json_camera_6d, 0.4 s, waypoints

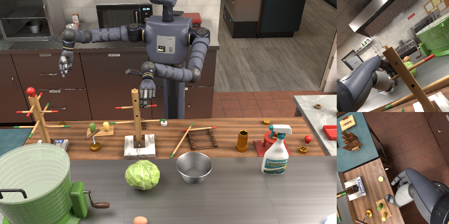R -593 -219 1805, 19 95 -26, -56 32 76, 18, tips 15 23 124, 15 70 125, 7 43 74, -10 40 66, -21 39 59. L -120 -33 1534, -3 100 -1, -4 0 100, 10, tips 15 -32 125, 24 -57 126, 6 -57 126, -10 -41 60, -22 -41 54. Base. Camera 1127, -2 -82 -57
{"right": {"position": [-0.593, -0.219, 1.805], "rotation": [-0.807, -0.001, -0.590, -0.559, 0.322, 0.764], "gripper": 0.018, "thumb": [0.015, 0.023, 0.124], "index": [0.015, 0.070, 0.125], "middle": [0.007, 0.043, 0.074], "ring": [-0.010, 0.040, 0.066], "little": [-0.021, 0.039, 0.059]}, "left": {"position": [-0.120, -0.033, 1.534], "rotation": [-0.999, -0.030, -0.042, -0.042, 0.004, 0.999], "gripper": 0.010, "thumb": [0.015, -0.032, 0.125], "index": [0.024, -0.057, 0.126], "middle": [0.006, -0.057, 0.126], "ring": [-0.010, -0.041, 0.060], "little": [-0.022, -0.041, 0.054]}, "base": [0.000, 0.000, 0.000]}

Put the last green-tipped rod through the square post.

{"right": {"position": [-0.593, -0.219, 1.805], "rotation": [-0.807, -0.001, -0.590, -0.559, 0.322, 0.764], "gripper": 0.018, "thumb": [0.015, 0.024, 0.124], "index": [0.015, 0.069, 0.125], "middle": [0.007, 0.043, 0.074], "ring": [-0.010, 0.040, 0.066], "little": [-0.021, 0.039, 0.059]}, "left": {"position": [-0.120, -0.033, 1.535], "rotation": [-0.999, -0.030, -0.042, -0.042, 0.004, 0.999], "gripper": 0.020, "thumb": [0.015, -0.030, 0.125], "index": [0.024, -0.064, 0.126], "middle": [0.006, -0.064, 0.126], "ring": [-0.010, -0.040, 0.064], "little": [-0.021, -0.039, 0.057]}, "base": [0.000, 0.000, 0.000]}
